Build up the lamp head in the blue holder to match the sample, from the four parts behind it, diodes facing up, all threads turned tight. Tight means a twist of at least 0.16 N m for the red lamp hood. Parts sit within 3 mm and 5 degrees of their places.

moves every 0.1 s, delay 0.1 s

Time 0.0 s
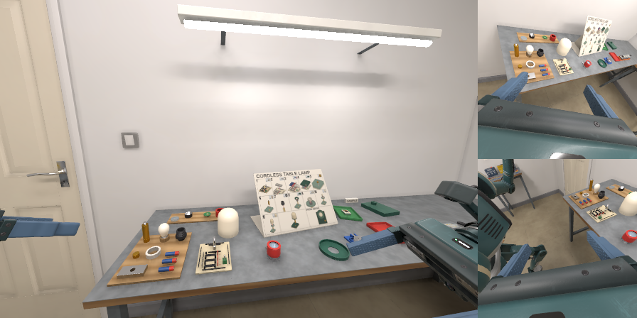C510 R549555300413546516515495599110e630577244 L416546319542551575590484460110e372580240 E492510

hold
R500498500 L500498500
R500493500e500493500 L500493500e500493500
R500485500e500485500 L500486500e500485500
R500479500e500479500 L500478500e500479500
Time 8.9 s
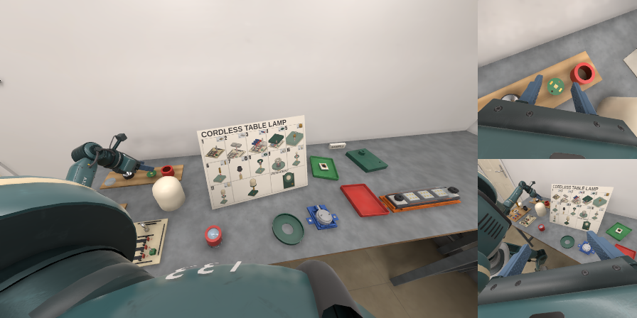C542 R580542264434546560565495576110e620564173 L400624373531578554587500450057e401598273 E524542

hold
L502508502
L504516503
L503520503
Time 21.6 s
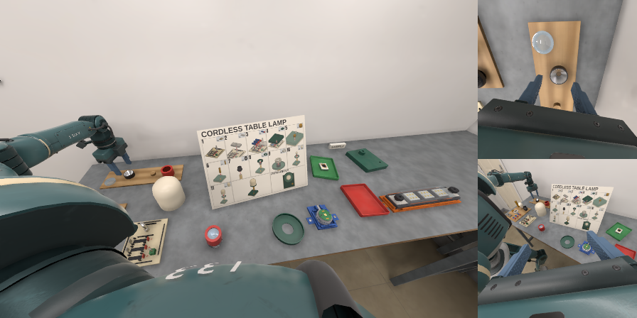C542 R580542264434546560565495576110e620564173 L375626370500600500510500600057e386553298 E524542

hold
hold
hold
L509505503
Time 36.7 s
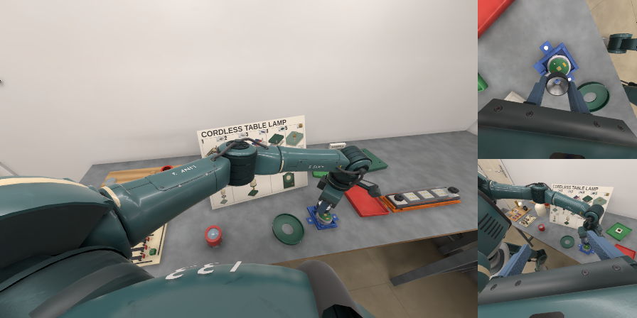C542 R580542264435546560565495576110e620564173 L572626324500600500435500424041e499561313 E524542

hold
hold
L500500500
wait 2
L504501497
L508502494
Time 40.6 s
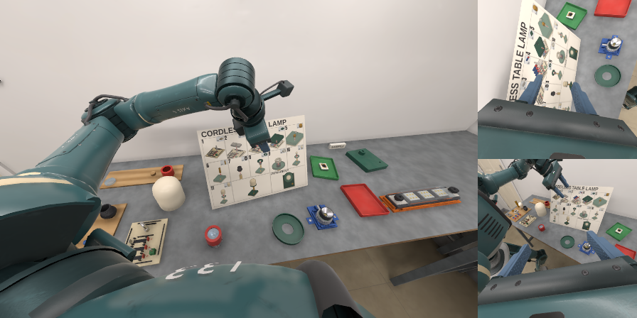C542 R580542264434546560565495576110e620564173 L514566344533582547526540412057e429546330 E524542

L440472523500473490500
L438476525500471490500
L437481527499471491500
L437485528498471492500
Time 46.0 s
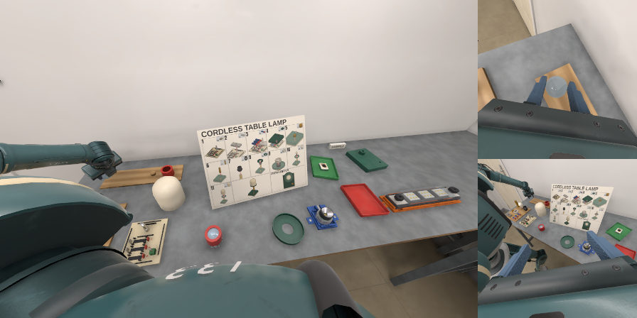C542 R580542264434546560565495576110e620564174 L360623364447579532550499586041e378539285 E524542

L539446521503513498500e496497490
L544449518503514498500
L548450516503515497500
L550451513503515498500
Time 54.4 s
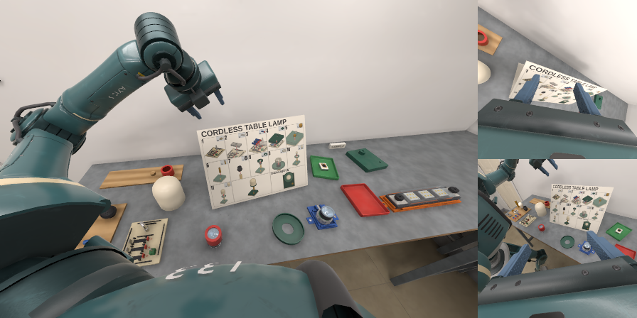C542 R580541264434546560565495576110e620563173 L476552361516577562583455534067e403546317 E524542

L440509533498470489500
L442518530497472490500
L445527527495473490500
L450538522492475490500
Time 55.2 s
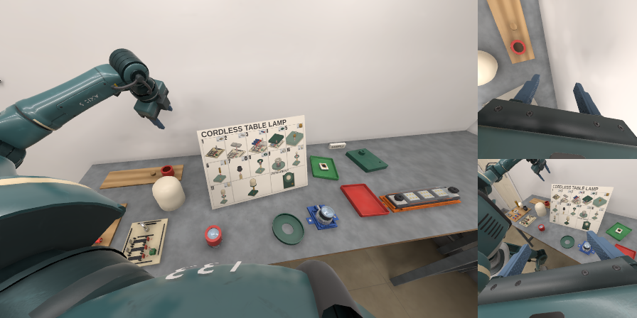C542 R580542264434546560565495576110e620564173 L431574381494587548519453587067e387545300 E524542

L478564495477483492500
L481562491478485493500
L486559489481487494500
L491552489485490496500
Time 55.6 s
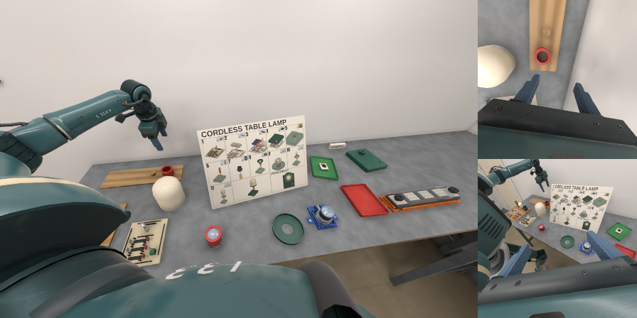C542 R580542264435546560565495576110e620564173 L421600379497599517491483598067e390550303 E524542

L496543491490492498500e508509508
L498532495495495499500e505507504
L499522497498498500500e503506502
L500514499
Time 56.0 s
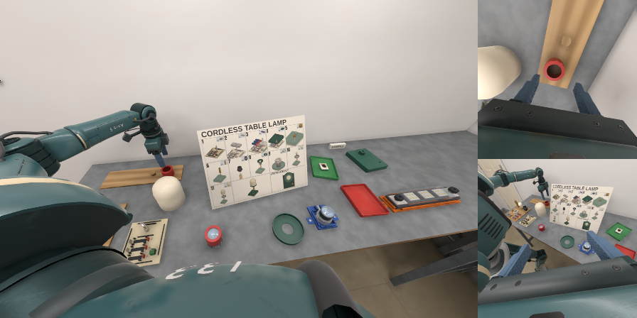C542 R580542264435546560565495576110e620564173 L419619376500600501478499598067e393555306 E524542

L500506500
hold
hold
hold
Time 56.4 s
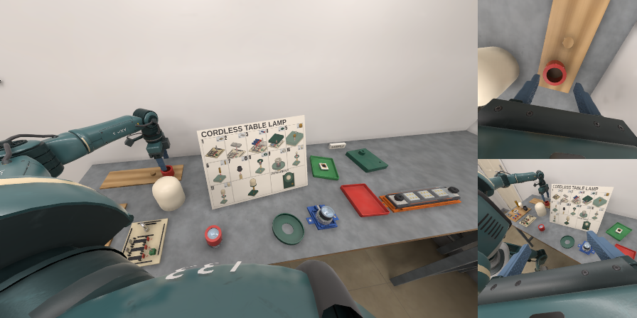C542 R580542264434546560565495576110e620564173 L418622375500600500478500598067e393556306 E524542

hold
L500510497
L499520494
L499525494
L499523498
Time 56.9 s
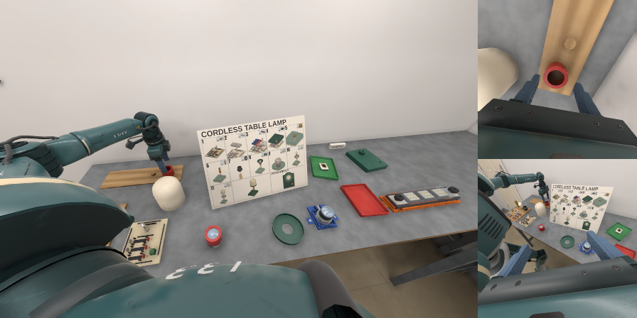C542 R580542264434546560565495576110e620564173 L418626374500600500478500598067e393557305 E524542

L500519500
L500513500
L500507500
hold
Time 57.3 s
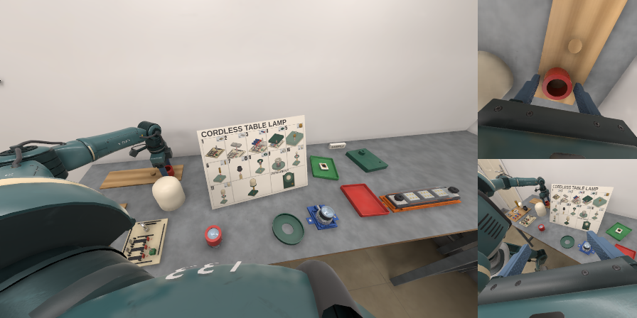C542 R580542264435546560565495576110e620564173 L418634374500600500478500598067e394560306 E524542

L500500500
hold
hold
L500500500500500500481
hold
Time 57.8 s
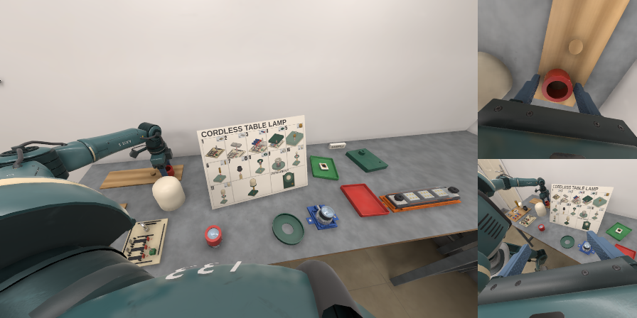C542 R580542264434546560565495576110e620564173 L418635374500600500478500598066e394560306 E524542

hold
hold
L500500500500500500495
hold
L500491500
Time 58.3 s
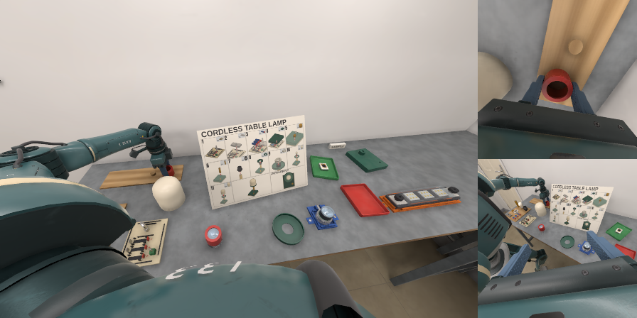C542 R580542264434546560565495576110e620564173 L418635374500600500478500598051e394560306 E524542

L500475501
L501456504503500501500
L502442508507500502500
L506434511512500503500
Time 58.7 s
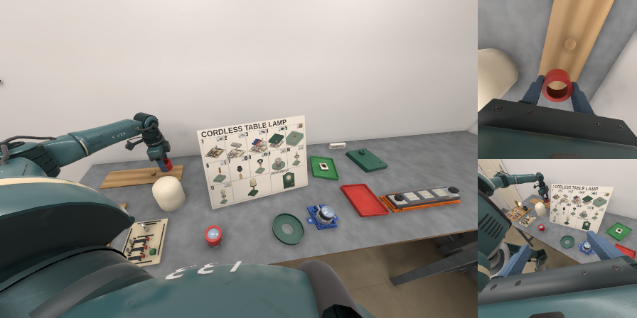C542 R580542264434546560565495576110e620564173 L418622375499600503478497598051e392557305 E524542

L510432511516500503500
L514432510520501504500
L518432509522502504500
L524433507522503503500
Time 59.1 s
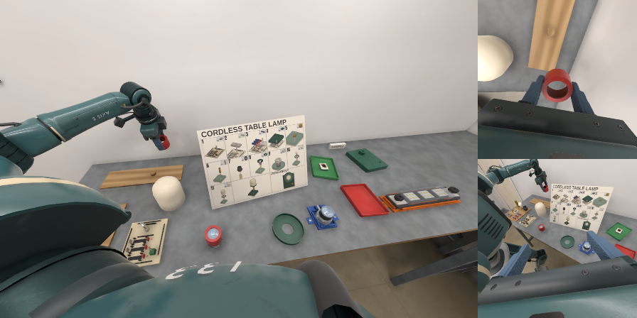C542 R580542264434546560565495576110e620564173 L423594379494596528480471594051e388548301 E524542

L528435503521504502500
L534439497519505501500
L541444491516506500500
L548452485512508499500
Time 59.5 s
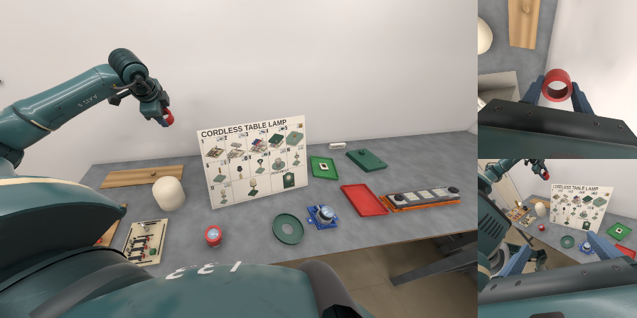C542 R580542264434546560565495576110e620564173 L436567379494583555487445582051e387545300 E524542

L554462479508510499500e519501523
L558473473504512498500
L561483469502513497500
L563493467500514497500
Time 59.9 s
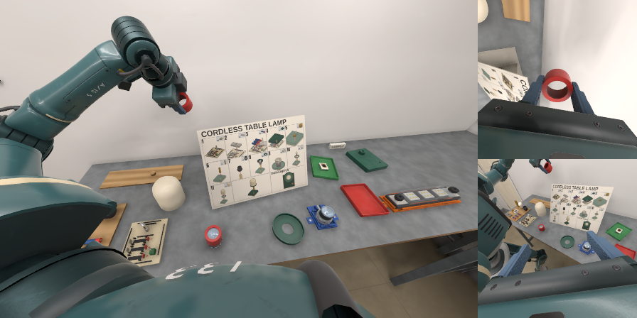C542 R580542264435546560565495576110e620563173 L459552370505577564497436577051e394546309 E524542

L563501466499515498500
L564508466497516498500
L563514468496516498500
L563519470495516499500e541508521
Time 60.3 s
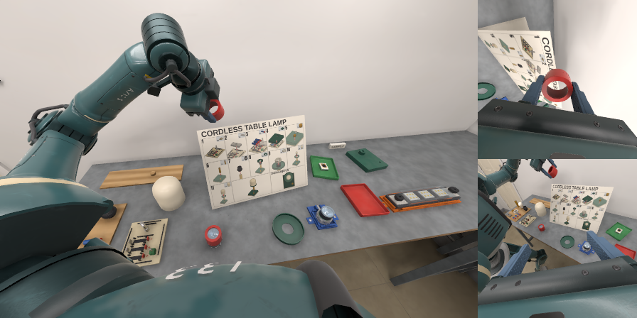C542 R580542264435546560565495576110e620563173 L482552357518577561510437577051e408549320 E524542

L562524472493516501500
L561528474492515502500
L560533477491514503500
L559535479490512505500
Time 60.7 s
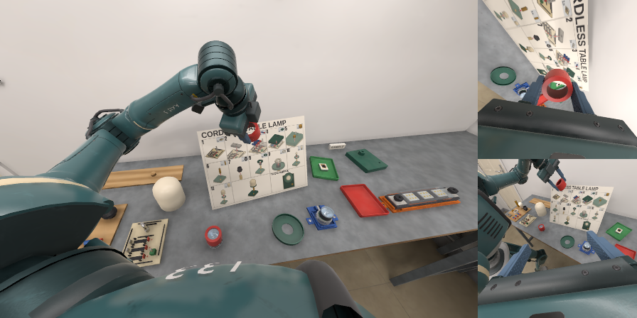C542 R580542264435546560565495576110e619564173 L511565345531584546530446579051e427554329 E524542

L557537481489511507500
L555539483488510508500
L553542484488509510500
L552542484489508511500
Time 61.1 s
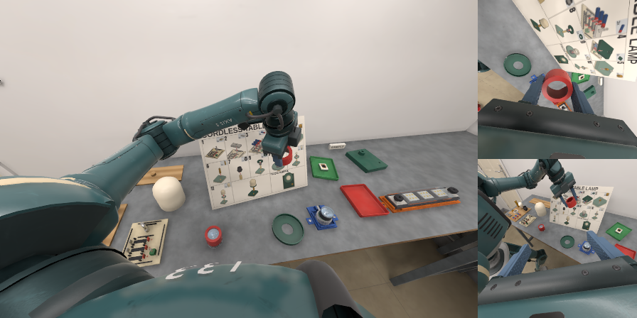C542 R580542264435547560565495576110e619564173 L535581337527593526547464580051e449559331 E524542

L552542484489508511500
L551542483490508511500
L550542481491507511500
L548540480493507510500
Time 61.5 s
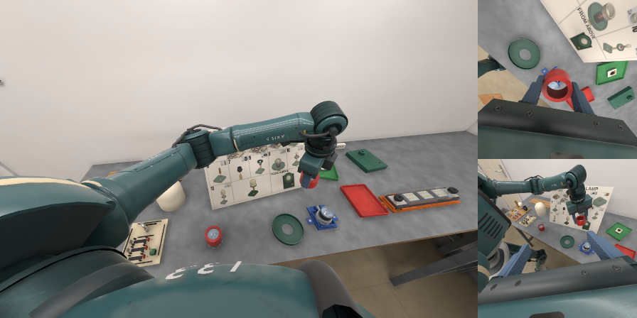C542 R580542264435547560565495576110e619564173 L554596331514598510560483578051e474562326 E524542

L545537478495507508500
L538533479497506506500
L530530483498505504500
L520526488499503502500
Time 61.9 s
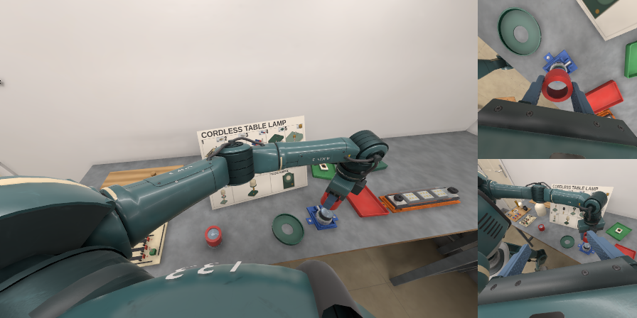C542 R580542264435547560565495576110e619564173 L574613321501600501569499572051e498562313 E524542

L511521494500502500500
L504514498
hold
hold
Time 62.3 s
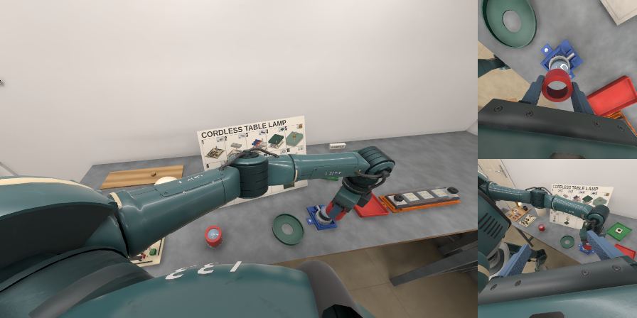C542 R580542264435546560565495576110e619564173 L579621318500600500571500570051e505563306 E524542

L500500501
hold
hold
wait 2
L496501505
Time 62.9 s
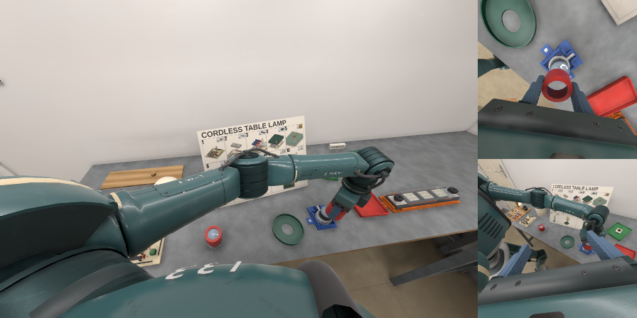C542 R580542264434546560565495576110e619564173 L579621318500600500571500570051e505563306 E524542

L493503509
L493505509
L496504505
hold
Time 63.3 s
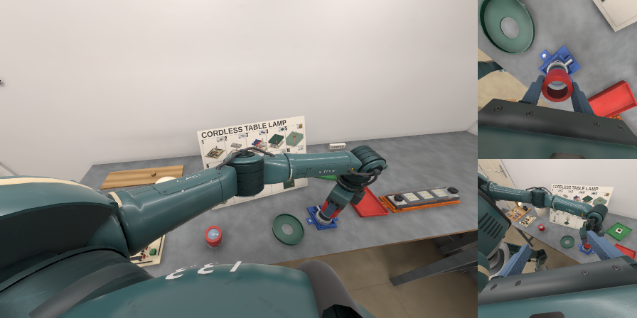C542 R580542264435546560565495576110e619564173 L577622321500600500571500570051e503564308 E524542

L500501501
hold
hold
L500501500
L500502500
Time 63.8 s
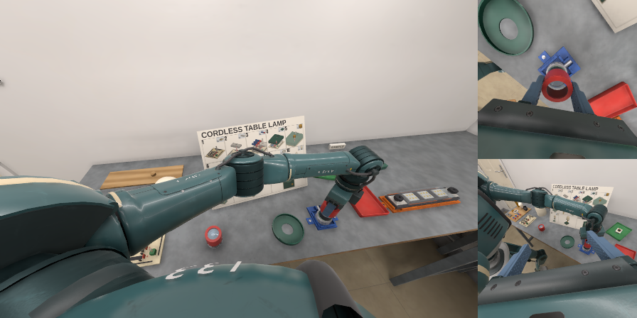C542 R580542264434546560565495576110e619564173 L576623322500600500571500570051e503564308 E524542

L500503500
L500504500
L500504500
L500504500
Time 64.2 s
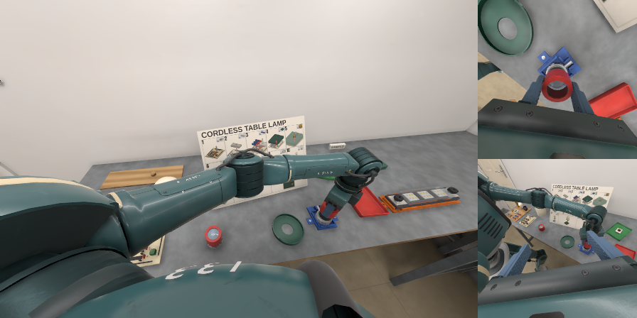C542 R580542264434546560565495576110e619564173 L576624322500600500571500570051e503565308 E524542

L500505500
L499506500
hold
L500501500
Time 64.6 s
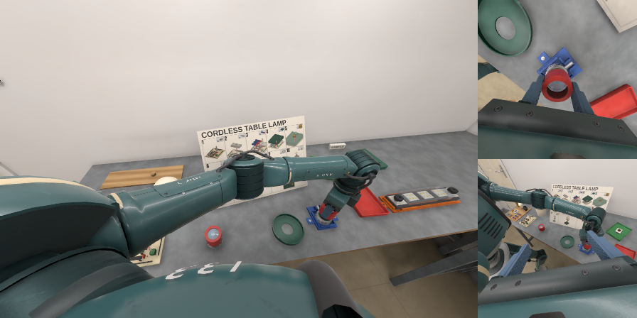C542 R580542264434546560565495576110e619564173 L576626321500600500571500570051e503566307 E524542

hold
hold
L500505500
L500510500
L499512500
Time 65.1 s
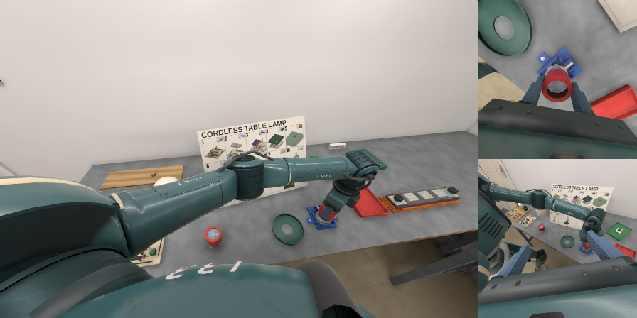C542 R580542264435546560565495576110e619564173 L576628321500600500571500570051e503566307 E524542

L500509500
L500505500
L500503500500504500500
L500503500500522500500
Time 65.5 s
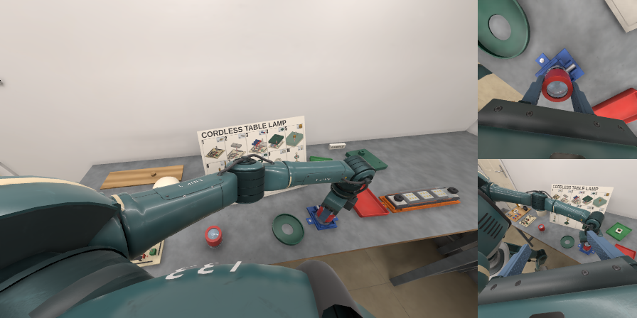C542 R580542264435546560565495576110e619564173 L576631322500600500571500570051e503567306 E524542

L500503500500542500500
L500503500500552500500
L500503500500555500500
L500503500500555500500
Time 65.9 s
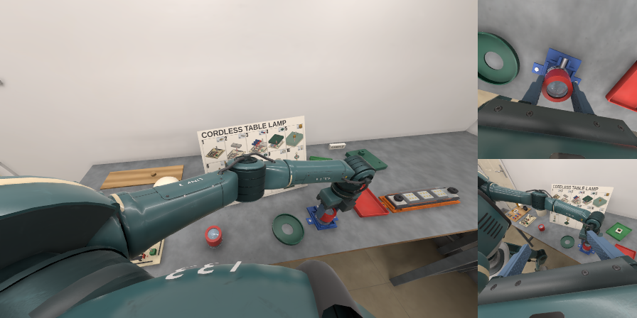C542 R580542264435546560565495576110e619564173 L576631322500600500598500519051e504566306 E524542

L500503500501556500500
L500503500501556500500
L499503500500556500500
L499503500500555500500
